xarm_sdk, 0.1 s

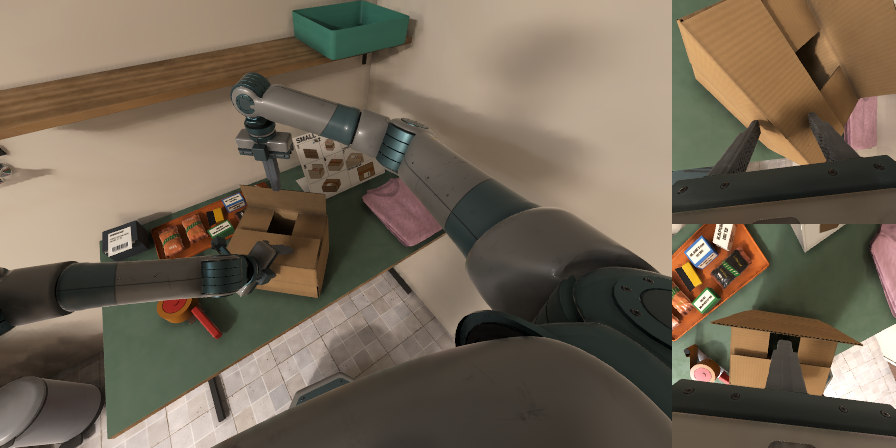R 686 -64 1145, 0 0 -100, -50 -86 0, 0. L 518 -7 1005, 44 -40 -80, 34 -76 56, 81. Base. Head -22 52. Camera 126 -27 1646, 57 -23 -79, -37 -93 0
right.set_servo_cartesian([686.0, -63.5, 1144.6, 179.9, -0.1, -30.3])
right.set_gripper_position(0)
left.set_servo_cartesian([517.6, -7.2, 1005.2, 145.2, -11.4, 31.7])
left.set_gripper_position(537)
base.move(0.0, 0.0, 0.0)
head.move(-22.0, 51.9)

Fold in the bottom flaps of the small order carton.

right.set_servo_cartesian([717.8, -81.6, 1120.1, 179.9, -0.2, -30.3])
left.set_servo_cartesian([516.9, -7.6, 1001.7, 146.3, -11.5, 30.9])
left.set_gripper_position(534)
base.move(-0.1, -0.1, 0.0)
